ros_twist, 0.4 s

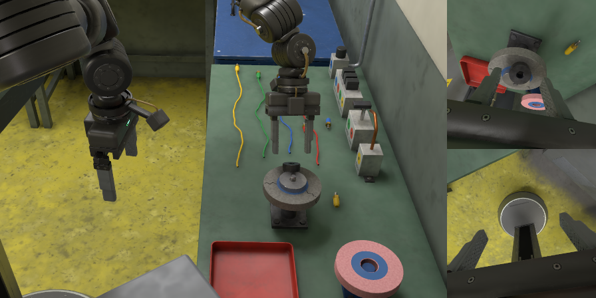R 381 -71 253, 0 0 -100, 0 -100 0, 110. L 674 179 150, 9 -46 -88, 97 23 -2, 60. Camera 657 -711 842, -12 77 -62, 99 16 1

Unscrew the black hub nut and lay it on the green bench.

right_twist: {linear: {x: 0.000, y: 0.000, z: 0.000}, angular: {x: 0.00, y: 0.00, z: 0.00}}
right_gripper: {position: 0.110}
left_twist: {linear: {x: 0.007, y: -0.038, z: -0.051}, angular: {x: -0.02, y: -0.03, z: -0.11}}
left_gripper: {position: 0.060}
